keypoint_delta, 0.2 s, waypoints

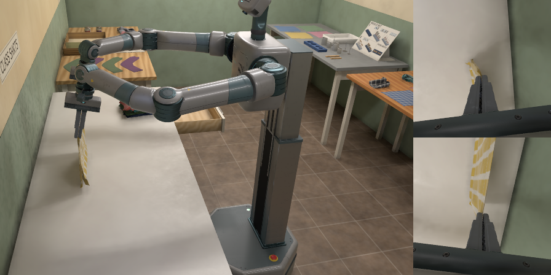R -551 751 1631, -24 97 -6, -94 -24 -24, 2. L -479 751 1337, -23 97 -6, -94 -24 -23, 2. Base. Camera 1805, 2 49 87, 100 -4 0

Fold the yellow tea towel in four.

R554547513496499499505501501 L554546514504502500496499498 B500500500
